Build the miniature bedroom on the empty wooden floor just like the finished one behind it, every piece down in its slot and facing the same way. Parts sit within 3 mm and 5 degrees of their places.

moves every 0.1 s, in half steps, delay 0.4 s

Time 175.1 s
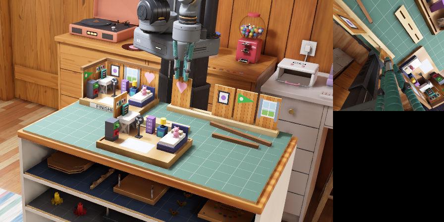C523 R525633656499600501457501410026e504510681

hold
R500500500
R500500500500500500496
R500500500500500500496
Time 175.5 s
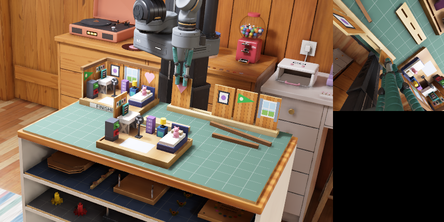C523 R525637656500600501457501410013e504512678

R500492500
R500484500
R500478500
R499474496e477496516
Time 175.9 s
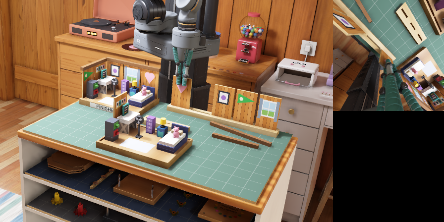C523 R525637656500600501457501410012e504512678

R500468478496500503500e476498512
R500464453494500503500
R503472424492500503500
R504484400489500504500
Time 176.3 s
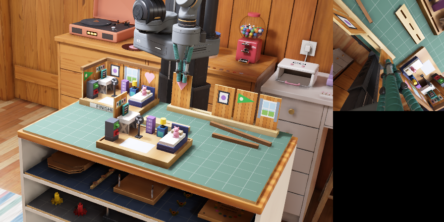C523 R525632655500600501457501410011e501511682

R505494389487500504500
R503498390485500505500
R503498390483500505500
R503498392485500505500
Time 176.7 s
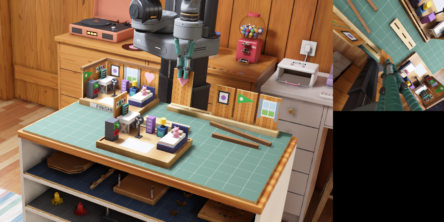C523 R525626640498600496457495410011e501512678

R505502393485500505500
R504506400487500504500
R502512420489500504500
R502518445490500502500
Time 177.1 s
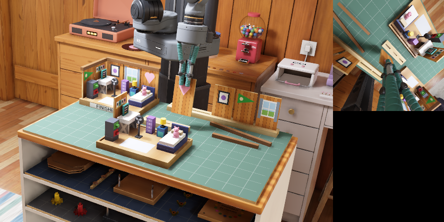C523 R526626617494599486457485411011e506517667

R503520469
R501518486496500501500
R501512494
hold
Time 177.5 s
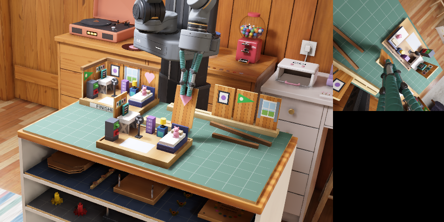C523 R526629599492598479457478412011e510522658

hold
hold
hold
R496502491500500498500
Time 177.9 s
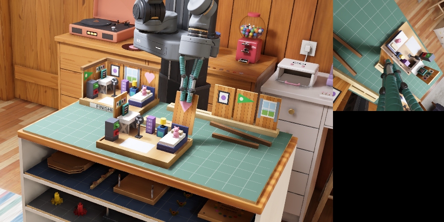C523 R527631597491597478457476413011e511524656

R493506481
R493506481
R496506487
R499506496
R500504500
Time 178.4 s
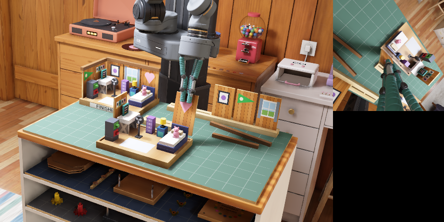C523 R526632596492597478457477413011e510525654

R498502502
R496502503
R500502500502500502500
R504500499503500506500
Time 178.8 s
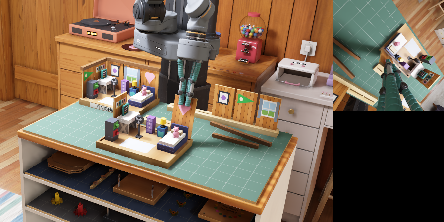C523 R525633594492597478457476413011e510526653

R506502499503500504500
R502502500504500499500
R494500491511500494500
R491500481521500490500
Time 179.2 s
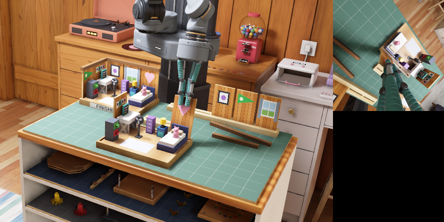C523 R525634594491597479458477412011e511526652

R490502475525500490500
R490506477521500490500
R493508483515500491500
R496508491509500492500
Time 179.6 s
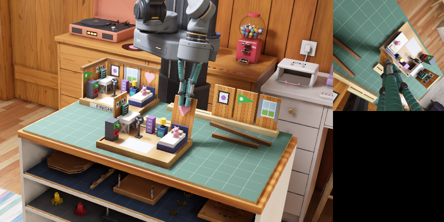C523 R525633592494599488457486411011e510529648

R497510494504500497500
R500512498
hold
R500502500
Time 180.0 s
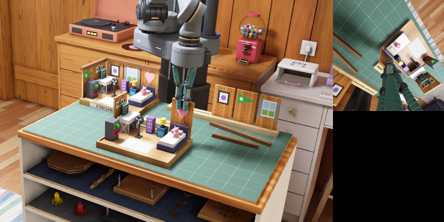C523 R523635588500600500457501410011e508536640

hold
hold
R500500500500500500510
hold
